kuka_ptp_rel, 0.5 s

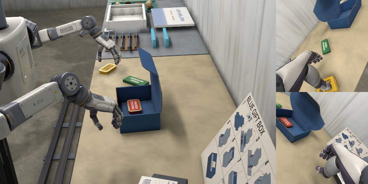R joints 66 84 -64 136 66 -58 37, 447 -270 173, 8 3 -100, 94 34 9, 32, tips 15 23 124, 21 71 125, 4 71 125, -12 71 121, -27 73 109. L joints -30 59 40 112 83 -71 -25, 401 475 84, 0 -1 -100, -90 43 -1, 86, tips 15 4 124, 21 -98 125, 4 -97 126, -12 -98 122, -28 -98 105. Torso joints 651. Base. Camera 565 -1289 843, -1 88 -48, 100 -2 -4

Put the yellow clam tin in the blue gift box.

R: GRIP(32.1)
L: PTP_REL {A1 -0.36, A2 -1.03, A3 3.65, A4 -6.40, A5 3.92, A6 -3.67, A7 -10.42}
L: GRIP(86.0)
